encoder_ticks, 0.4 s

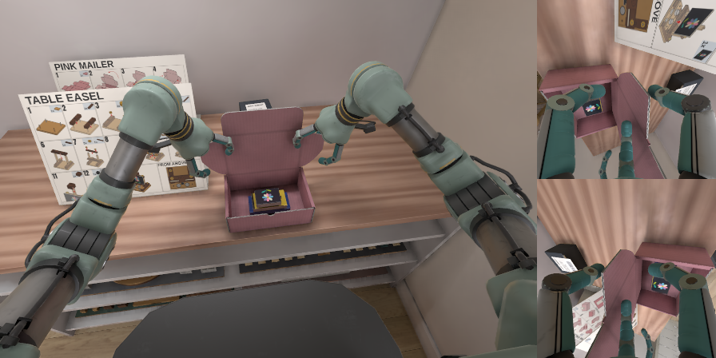R joints 55 37 -40 100 97 -113 -68, 593 -201 953, 37 26 -89, -82 55 -18, 70, tips 0 -43 146, 38 22 146, -38 21 146. L joints 52 13 -34 99 90 -133 -53, 593 68 953, 37 -26 -89, 82 55 18, 69, tips 0 43 146, 37 -21 146, -37 -21 146. Torso joints 372. Base. Head -8 49. Camera 104 -11 1404, 65 -9 -75, -14 -99 0
2679,2466,1592,3189,3153,767,1271,70,0,-43,146,38,22,146,-38,21,146,2644,2200,1661,3173,3073,537,1445,69,0,43,146,37,-21,146,-37,-21,146,372,0,0,2048,1957,2601

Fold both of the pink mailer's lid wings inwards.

2699,2470,1562,3210,3160,773,1528,71,0,-43,146,37,21,146,-37,21,146,2659,2199,1640,3180,3093,532,1696,70,0,43,146,37,-21,146,-38,-21,147,372,0,0,2048,1958,2601
